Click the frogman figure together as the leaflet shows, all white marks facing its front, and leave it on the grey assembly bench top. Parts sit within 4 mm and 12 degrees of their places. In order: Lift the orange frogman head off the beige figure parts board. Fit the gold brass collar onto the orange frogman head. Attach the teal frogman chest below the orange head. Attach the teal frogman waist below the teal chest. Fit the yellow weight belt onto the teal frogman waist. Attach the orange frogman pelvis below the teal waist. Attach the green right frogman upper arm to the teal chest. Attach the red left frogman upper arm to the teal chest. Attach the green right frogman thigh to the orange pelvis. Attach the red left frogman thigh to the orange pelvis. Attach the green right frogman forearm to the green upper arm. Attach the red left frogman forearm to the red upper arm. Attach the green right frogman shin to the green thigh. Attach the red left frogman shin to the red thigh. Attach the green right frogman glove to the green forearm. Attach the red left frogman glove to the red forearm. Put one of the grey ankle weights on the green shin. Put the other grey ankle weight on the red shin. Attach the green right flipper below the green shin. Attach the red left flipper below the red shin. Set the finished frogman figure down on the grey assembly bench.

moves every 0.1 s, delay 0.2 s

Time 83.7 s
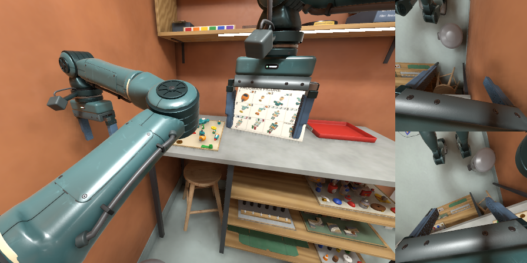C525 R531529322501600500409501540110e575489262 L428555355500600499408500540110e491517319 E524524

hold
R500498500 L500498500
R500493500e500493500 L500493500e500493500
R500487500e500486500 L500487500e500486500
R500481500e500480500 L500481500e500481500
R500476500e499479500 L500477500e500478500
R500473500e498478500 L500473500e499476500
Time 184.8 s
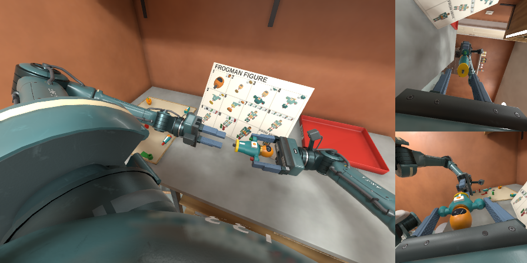C544 R542591331402495519519499598101e593567249 L521591339595515472509402481046e412541334 E547544

R500499500499500501500 L465511546539499511500
L465510546539501512500
R500500500 L464510547538503514500
L464510547537505517500
L464510546536507519500
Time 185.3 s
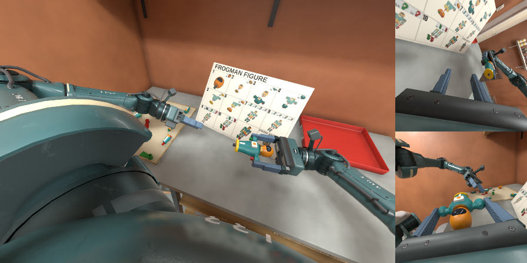C544 R542591331402495519519501598101e593567249 L502596363589545495526440424046e402539322 E547544

L463510547535509520500
L463509546533510521500
L462509546531512523500
L462509546529513526500
L462509546528514527500
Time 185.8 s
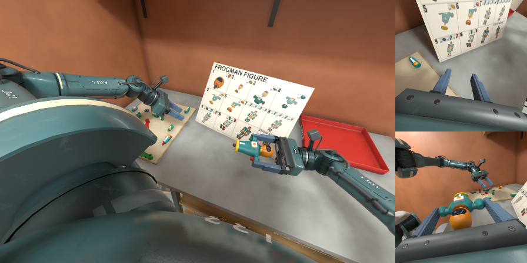C544 R542591331402495519519500598101e593567249 L482601388569570520521507402046e402535321 E547544

L461508546526515528500
L461507546523516530500
L461507546520516532500
L461507545518517532500
L460506545516517534500
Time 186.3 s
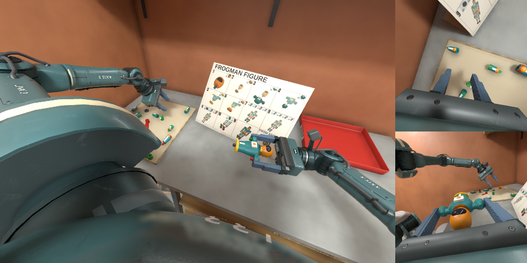C544 R542591331402495519519500598101e593567249 L463605410540582540482550415046e406535327 E547544

L460505546513517535500
L461505545510517536500
L461506544508516536500
L463506542506515536500
L467508537503513532500
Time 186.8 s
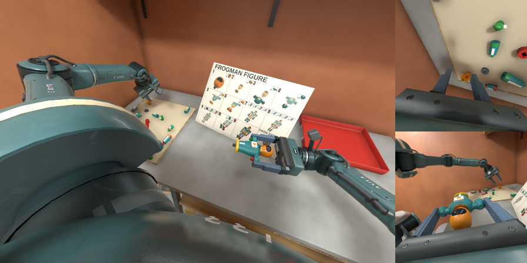C544 R542591331402495519519500598101e593567249 L439608436498583556424536445046e415539337 E547544

L477513526501509523500e530514517
L487518515501505514500
L495515507501502506500
L498512502
L500506501500500500500
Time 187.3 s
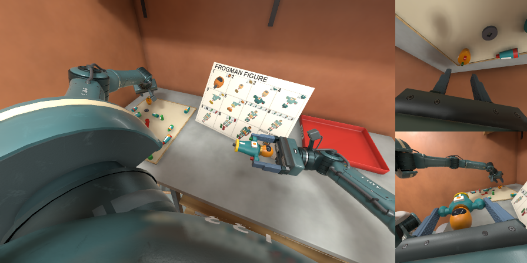C544 R542591331402495519519500598101e593567249 L427613450475575562408502461046e430547346 E547544

L501502500
hold
hold
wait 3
L500503500
L500506500
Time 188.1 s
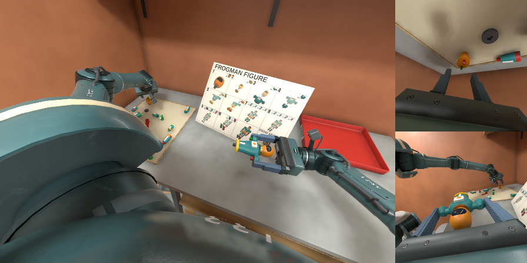C544 R542591331402495519519500598101e593567249 L426616451474574562408500461046e433549347 E547544

L500512501
L500515501
L501516501
L500515500
L500511500
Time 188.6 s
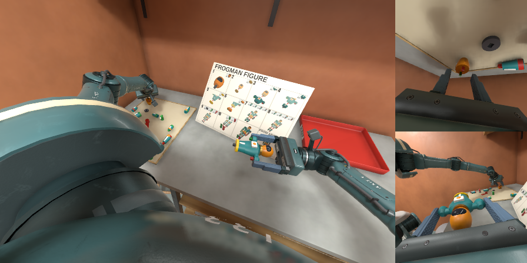C544 R542591331402495519519500598101e593567249 L426622451474574562408500461046e435552348 E547544

L500507500
L500503500
L500501500
hold
hold
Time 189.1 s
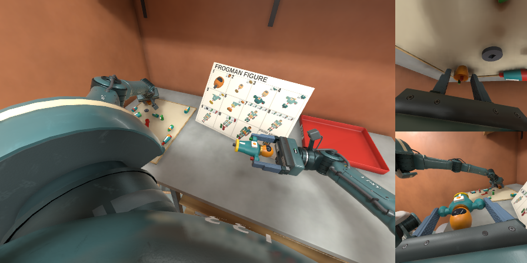C544 R542591331402495519519500598101e593567249 L426626451474574562408500461046e438555349 E547544

L500500500500500501460
L500500500500500501460
L500500500500501500460
L500500500500500500464
L500500500500500500500
hold
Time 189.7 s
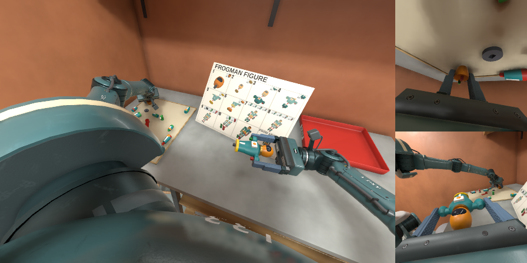C544 R542591331402495519519500598101e593567249 L426626451474574562408500462030e438555349 E547544

hold
hold
L500495499
L500490497500499500500
L502484489500497500500
L505482479499495499500
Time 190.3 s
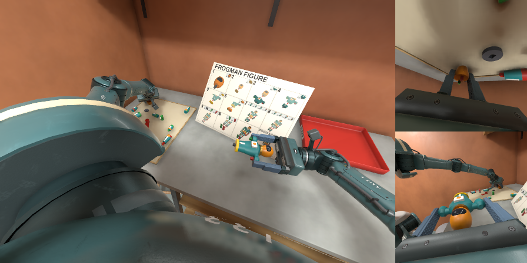C544 R542591331402495519519500598101e593567249 L426625451474574562408500462030e438555348 E547544

L508486464499492499500
L511493452499489499500
L514497444499487499500
L515499439498485499500
L516499437498484500500
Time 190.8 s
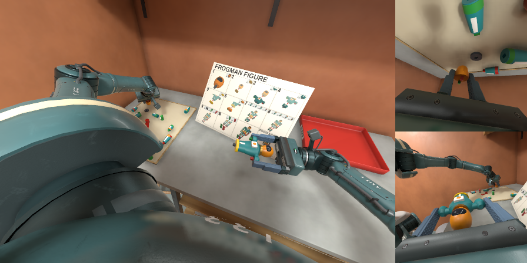C544 R542591331402495519519500598101e593567249 L430618437468575558413500451030e423545342 E547544

L515499437499485500500
L516499436499485500500
L515500437499484501500
L514502438499483502500
L512505439500482502500
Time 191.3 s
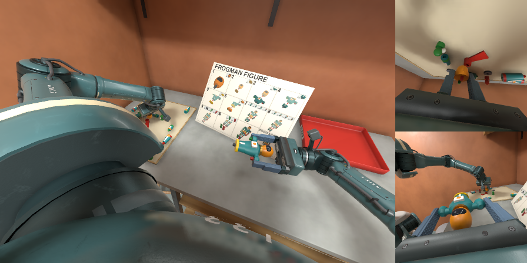C544 R542591331402495519519500598101e593567249 L439617405455576547428501430030e414539335 E547544

L508511451500483502500
L504517466500486501500
L502519482500492501500
L501517493
L500511498500499500500
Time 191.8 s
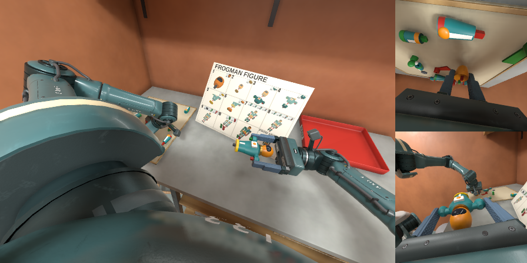C544 R542591331402495519519500598101e593567249 L444621378442574533452500412030e416541337 E547544

L500506499
hold
L500501500
hold
hold
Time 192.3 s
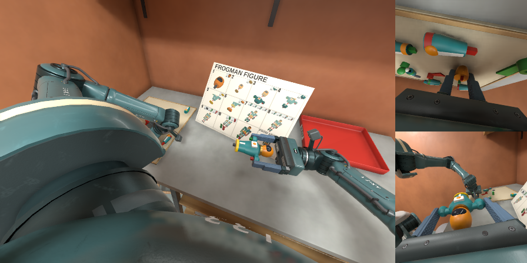C544 R542591331402495519519500598101e593567249 L444626376441574531454501411030e418543339 E547544

hold
L500500500
hold
hold
L500500500500500500527
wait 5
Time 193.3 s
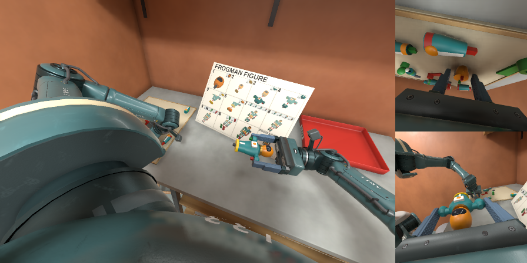C544 R542591331402495519519500598101e593567249 L444626376441574531454500411052e418543339 E547544

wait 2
L500498500
L500496500
L500491500
L500485500
L500482500501497498500
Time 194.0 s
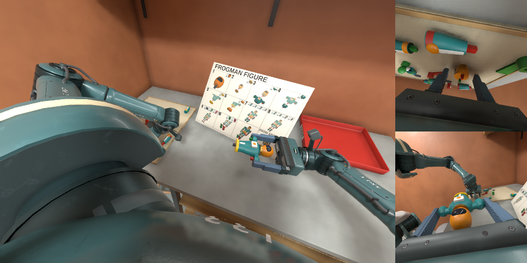C544 R542591331402495519519500598101e593567249 L444625376441574531454500411057e418543339 E547544

L500484500503493494500
L500489500505488489500
R500500500500502500500 L500493501507483485500
R501500501500505500500 L500497500507479483500
R503500501500508500500 L500498500507477482500e487494488
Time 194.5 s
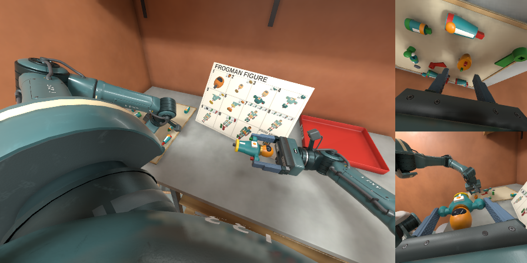C544 R542591331402495519519500598101e593567249 L444617376446579528467510406057e414539335 E547544

R504500501500510500500 L500499500507476482500
R505500502500513500500 L500499499506475483500
R505500502500514500500 L500498499504475484500
R505501502500514500500 L501498500503475484500e489498488
R505501502500514500500 L501498500503474484500
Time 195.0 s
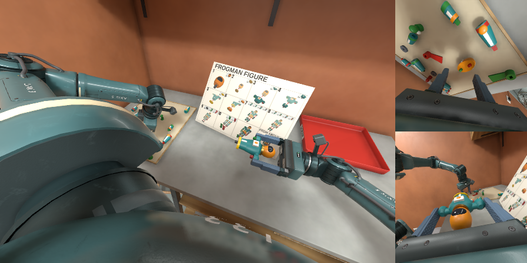C544 R544591331406495534534500594101e600568241 L444616376462590519510525404057e408535329 E547544

R505501502500514500500 L500498500501473485500
R506501502500513500500 L500498499500473486500
R505500502500512500500 L501497500499473487500
R503501501501509500500 L501497500498473487500
R502500501501506500500 L501497500497474488500
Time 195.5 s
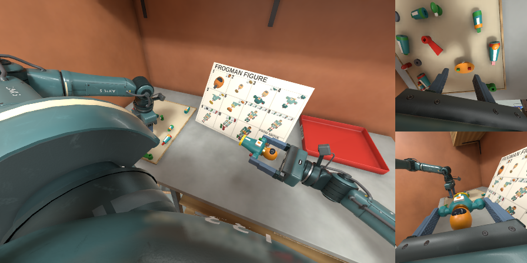C544 R547592333419495559559501581101e606571230 L445615375484598508564517425057e403534323 E547544

L501498500497480491500
L500499500498487494500
R501500500 L500499500499493497500e497503496
Re501497502
L500500500
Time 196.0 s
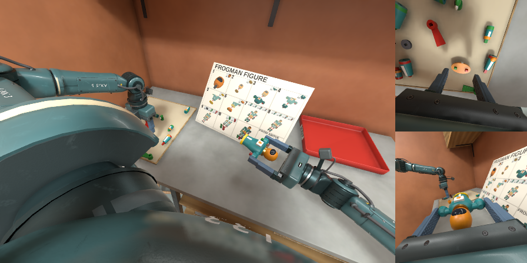C544 R548592333424495565565500576101e607574226 L445614375499600501588501453057e401534320 E547544

hold
hold
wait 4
L500503500
L500506500
L499511500
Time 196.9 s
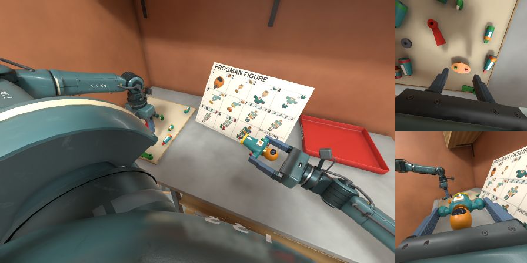C544 R548592333424495565565500576101e607573227 L445614375500600500589500454057e401535320 E547544

L499515500
L500516500
L500515500
L500511499
L499507499
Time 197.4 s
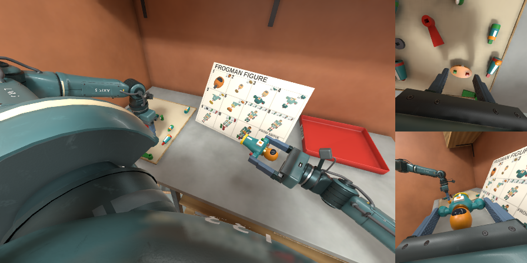C544 R548592333424495565565500576101e607573227 L445621375500600500589500454057e402535322 E547544

L500503500
hold
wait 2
L500500500500500500460
L500500500500500500460
L500500500500500500460
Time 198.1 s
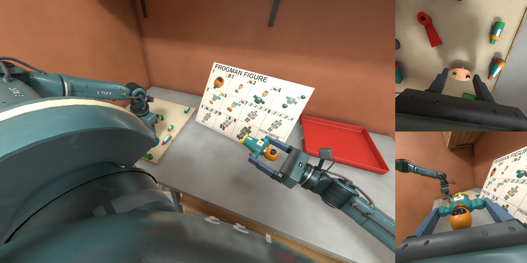C544 R548592333424495565565500576101e607573227 L445624375500600500589500454057e403535323 E547544

L500500500500500500460
L500500500500500500461
hold
hold
hold
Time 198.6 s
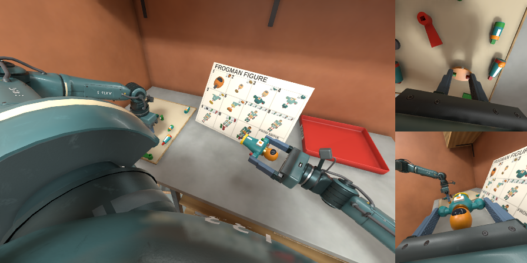C544 R548592333424495565565500576101e607573227 L445624375500600500589500454037e403535323 E547544

L500495500
L500488500
L504478499499502499500
L509472497497506496500
L522473493494514490500e499504499
L535479489491521485500e503508505
L545483487489527480500
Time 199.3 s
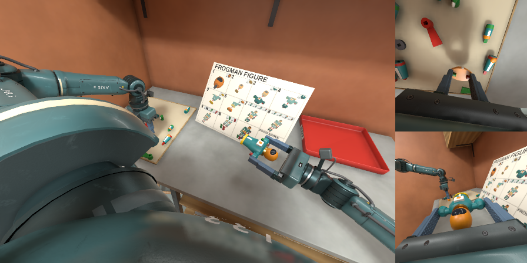C544 R548592333424495565565500576101e607573227 L447615375502600499587497451037e402534321 E547544

L548486485489529476500
L550486485491529473500
L549486485493528472500
L549485486495527470500
L549484486497525468500
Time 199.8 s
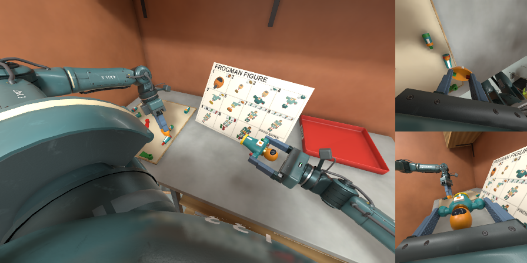C544 R548592333424495565565500576101e607573227 L467607369529593476553464424037e406538327 E547544

L550484486499523466500
L548484485501520466500
L548483486502518465500
L547483487503516463500
L547483487504514462500
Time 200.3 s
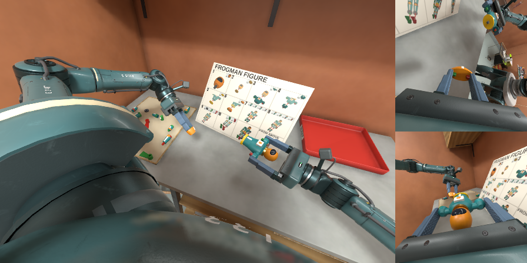C544 R548592333424495565565500576101e607573227 L496598360560562449480449416037e415540336 E547544

L546483488505510462500
L544485488505507464500
L540489487505505469500e529511515
L532497486503503479500
L524503487502501489500
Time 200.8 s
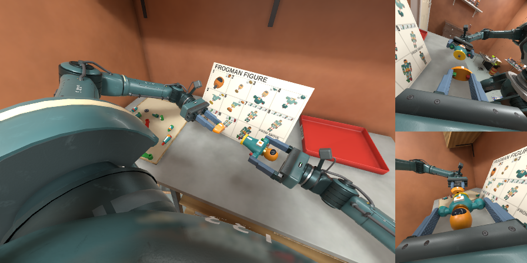C544 R548592333424495565565500576101e607573227 L521590354574520436438485423037e429545346 E547544

L514506490501500496500
L507504494
hold
L501501499
hold
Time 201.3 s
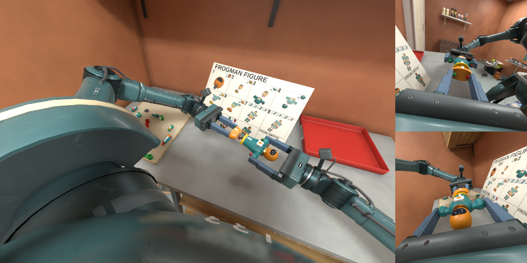C544 R548592333424495565565500576101e607573227 L532591348575507434434501425037e437549349 E547544

hold
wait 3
L500500498
L501500497500499500500
L502501497
L502500497
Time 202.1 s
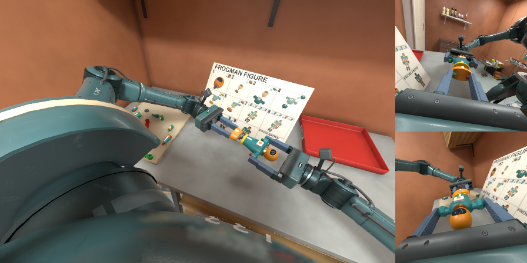C544 R548592333424495565565500576101e607573227 L532591347575507434434501425037e437549349 E547544

L503500497
L503500497
L504500496
L504500496
L503500497
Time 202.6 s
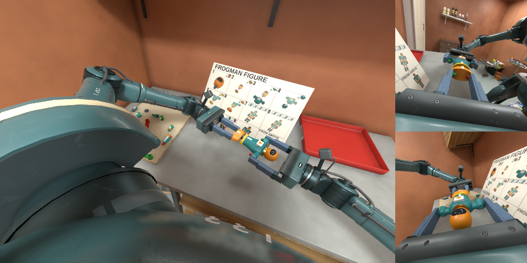C544 R548592333424495565565500576101e607573227 L534591346576507435435501424037e436549349 E547544

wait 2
L500500500
R499500500
R497500502 L504501497
R494499504 L507501494
R491498507 L510500490
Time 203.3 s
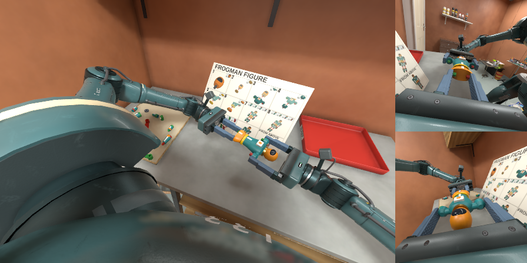C544 R548592333424495565565500576101e607573227 L535591345576507435435501424037e437549349 E547544

R487497509 L512500487
R484497510 L513500485499501499500
R482496511 L513499484
L514499483
R483495509 L513498483
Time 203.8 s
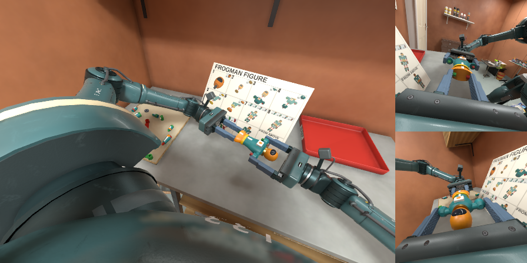C544 R548593334424495565565500576102e607573227 L536592345577508437436501423037e437549349 E547544

R486495506 L510498486
R489495503 L506498489
R493496501 L502498493
R497497499 L499499497
R498498499 L498499500
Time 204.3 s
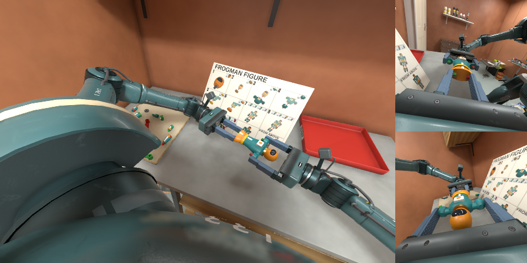C544 R548593334424496565565500576101e607573227 L536591345576508436435501424037e437549349 E547544

L497500502
R500499500
R501500499
hold
hold
hold
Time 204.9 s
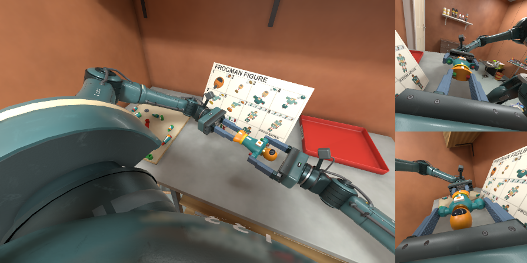C544 R547592333424495565565500576101e607574227 L535591345576507435435501424037e437550349 E547544

L499500501500500500514
hold
hold
hold
L499499502
L496499504
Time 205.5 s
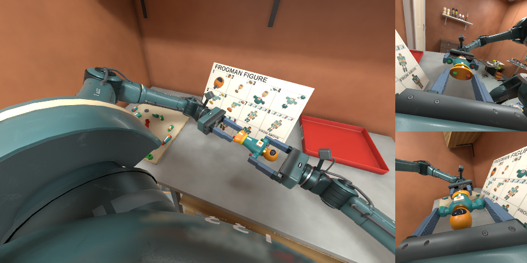C544 R548592333424495565565500576101e607574226 L535591345576507435435501424051e437550349 E547544

L490500509501500501500
L481501515502500503500
R500499500 L471503523505500507500
L461508531509500512500
L454512536512500517500
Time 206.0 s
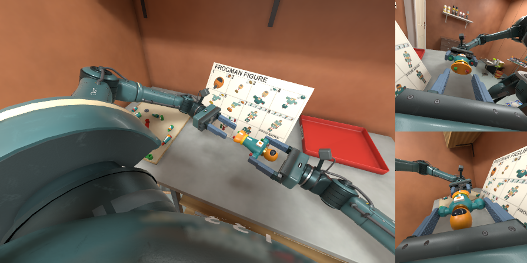C544 R548592333424495565565500576101e607574226 L530591349576509435435501424051e435549348 E547544

L451513539514500519500
L450513540515499520500
L449514541515499521500
L449514541515499521500
L450513541515499520500
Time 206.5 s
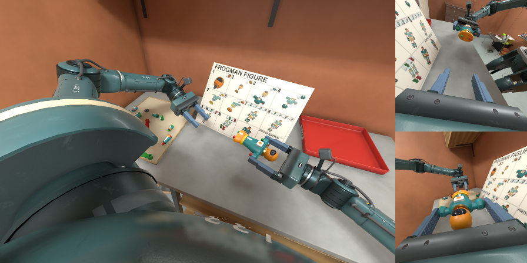C544 R548592333424495565565500576101e607574226 L503598370567549443436498423051e427544345 E547544

L449513541515499520500e500494501
L447513542516499520500e501495502
L447512543516499520500e503496502
L448512542516498520500e504498503
L448511543516498520500e507497504
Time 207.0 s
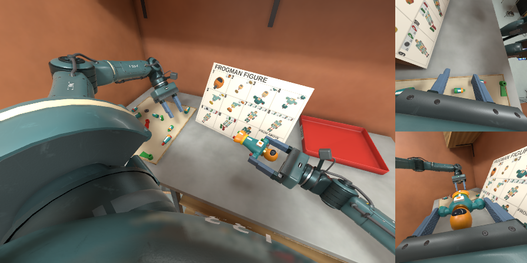C544 R548592333424495565565500576101e607574226 L478604390546580461440496420051e426541344 E547544

L448511543516498520500
L449511543516499519500
L452512540516499518500
L462515532513499515500
L476520521509500510500
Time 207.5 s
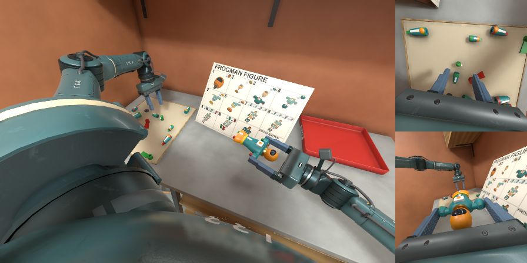C544 R548592333424495565565500576101e607574226 L447610414511599490445498417051e430540346 E547544

L488520512505500505500
L497515505
L500508501
L501503500
L501501500
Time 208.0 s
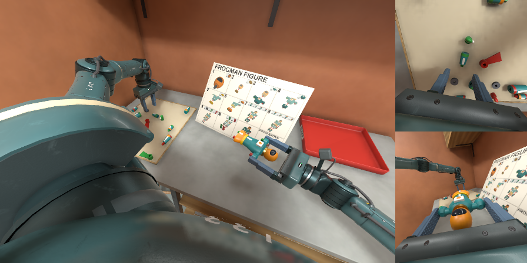C544 R548592333424495565565500576101e607574226 L437619422499600501446500416051e435544349 E547544

hold
hold
L500500500
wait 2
L500503500500500500474
L500507500
L499512500500501500500
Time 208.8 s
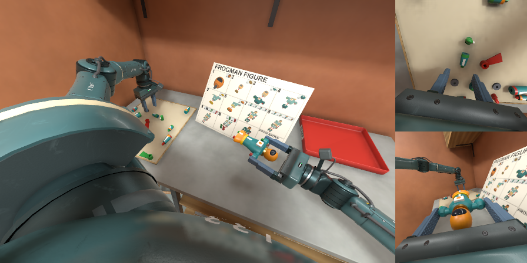C544 R548592333424495565565500576101e607574226 L437619422499600501446500416051e435544349 E547544

L499516499
L500518499
L500516500
L500512500
L500508500
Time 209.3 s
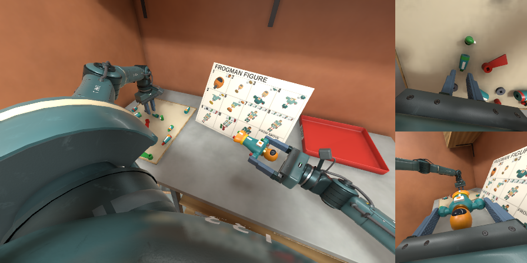C544 R548592333424495565565500576101e607574226 L437625422499600501445500416025e438547350 E547544

hold
hold
hold
L500500500500500500474
hold
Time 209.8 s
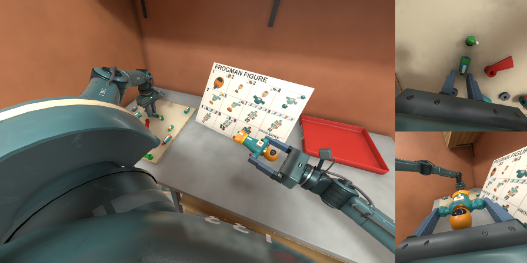C544 R548592333424495565565500576101e607574226 L437629422499600501445500416025e440550350 E547544

hold
hold
hold
hold
hold
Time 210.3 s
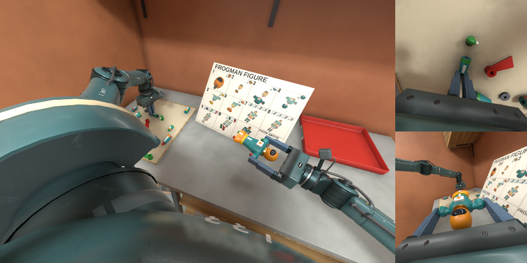C544 R548592333424495565565500576101e607574226 L437629422499600501445500416007e440550350 E547544

hold
L500495500
L501488500
L504477497
L510470493500500501500
L523471485500501501500
L537477478501501501500
L547481472501501501500
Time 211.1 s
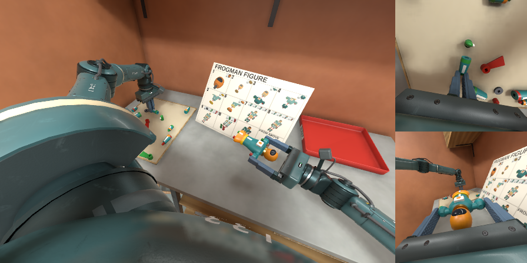C544 R548592333424495565565500576101e607574226 L439621420498600501445500417006e434544348 E547544

L553483468501502501500
L556484467501502501500
L557484467500502501500
Re500501500 L556484467500502502500e511493507
L555484468501502502500
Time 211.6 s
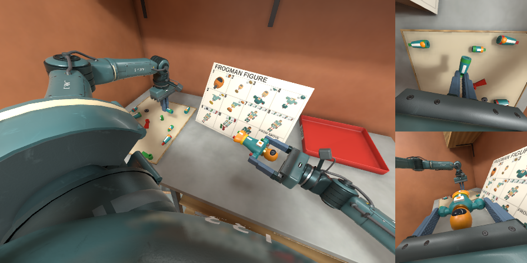C544 R548592333424495565565500576101e607574226 L464610406496600504443501418006e425540344 E547544

L555483468501502501500
L556484467501502501500
L556484468501501501500
L555484468501501501500e535489513
L555483467501502502500
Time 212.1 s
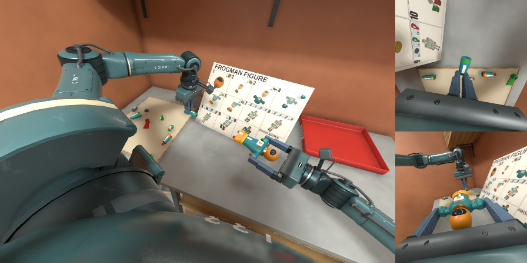C544 R548592333424495565565500576101e607574226 L491602391494600506440501420006e433536348 E547544

L555483467501502502500
L554485465501502502500
L551487463501502502500
L548490461501502501500
L542494462501502501500e544492499
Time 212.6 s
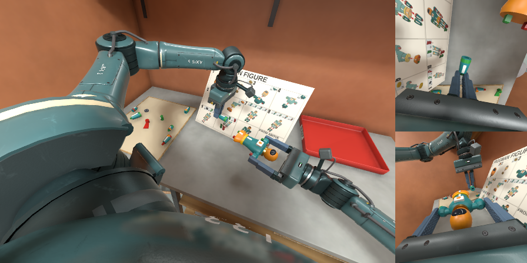C544 R548592333424495565565500576101e607574226 L520593374491599509438501422006e455531355 E547544

L532500468501502501500e537493497
L523505475
L514507484
L507506492500500500500
L503503497
